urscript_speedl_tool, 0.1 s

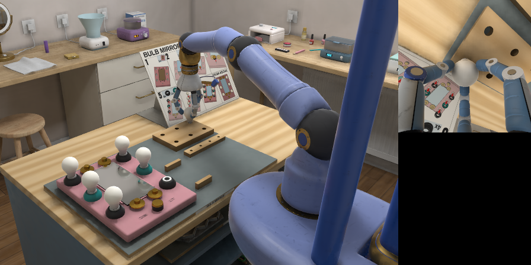R -27 618 1361, 0 100 0, -63 1 -77, 41, tips 0 -27 147, 25 15 147, -25 14 147. Base. Camera 696, 0 46 89, 100 -1 0

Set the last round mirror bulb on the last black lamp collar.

speedl(in_tool([0.004, 0.000, -0.084, 0.00, 0.00, 0.00]), a=5)
rq_move(211)
set_thumb([0.000, 0.000, 0.000])
set_index([0.000, 0.000, 0.000])
set_middle([0.000, 0.000, 0.000])
set_base([0.000, 0.000, 0.00])
